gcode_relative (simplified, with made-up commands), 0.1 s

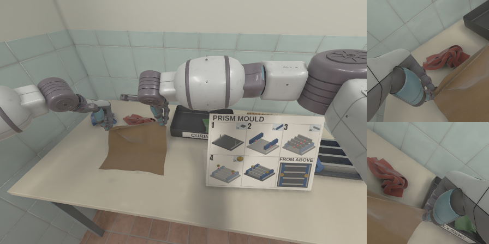R 712 159 162, -1 0 -100, 100 -2 -1, 0, tips 20 49 154, 25 67 156, 5 61 153. L 686 414 139, -1 0 -100, -100 1 1, 0, tips 21 -46 154, 30 -65 155, 6 -60 154. Base. Head 6 40. Camera 211 8 588, 76 7 -64, 10 -100 0

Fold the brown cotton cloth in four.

T1 G91 G1 X8.8 Y0.0 Z-6.7 A0.0 B0.0 C0.0 S0.2
T2 G91 G1 X7.0 Y0.3 Z-5.0 A0.0 B0.0 C0.0 S0.3
